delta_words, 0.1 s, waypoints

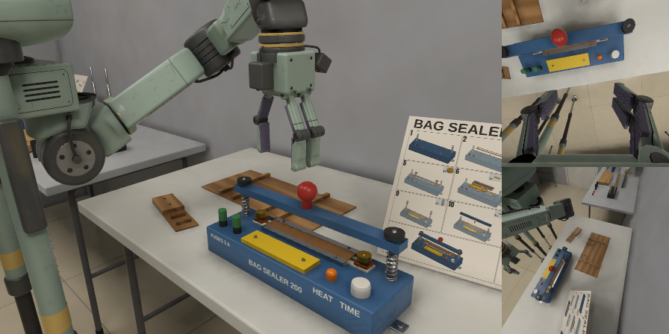R 41 183 579, 0 100 0, 55 0 -84, 91. Base. Camera 462, -1 33 94, 100 4 0

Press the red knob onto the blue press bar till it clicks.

R left 20 up 10 near 40 tipaway 0 close 1 B500500500
